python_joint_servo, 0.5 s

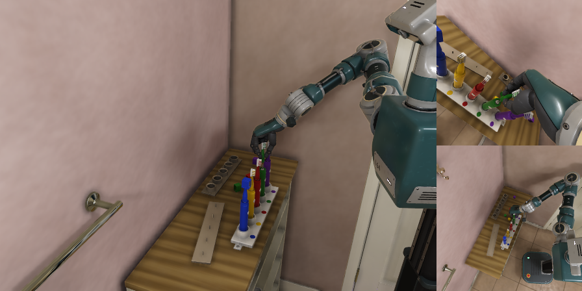R joints 53 109 -75 138 47 -45 64, 359 -363 1071, 1 1 -100, 98 -19 0, 5, tips 14 36 124, 24 54 125, 7 57 125, -10 43 56, -22 42 51. Torso joints 828. Base. Camera 489 792 1703, 2 -89 -46, -100 -3 1
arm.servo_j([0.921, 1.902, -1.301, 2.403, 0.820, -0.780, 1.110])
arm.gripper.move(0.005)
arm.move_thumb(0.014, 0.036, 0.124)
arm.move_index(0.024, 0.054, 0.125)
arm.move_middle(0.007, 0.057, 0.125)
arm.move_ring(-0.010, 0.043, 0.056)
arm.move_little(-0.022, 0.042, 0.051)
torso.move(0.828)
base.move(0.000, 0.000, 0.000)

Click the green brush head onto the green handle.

arm.servo_j([0.923, 1.899, -1.324, 2.419, 0.771, -0.811, 1.185])
arm.gripper.move(0.000)
arm.move_thumb(0.018, 0.055, 0.117)
arm.move_index(0.022, 0.044, 0.121)
arm.move_middle(0.006, 0.048, 0.120)
arm.move_ring(-0.010, 0.042, 0.056)
arm.move_little(-0.021, 0.041, 0.051)
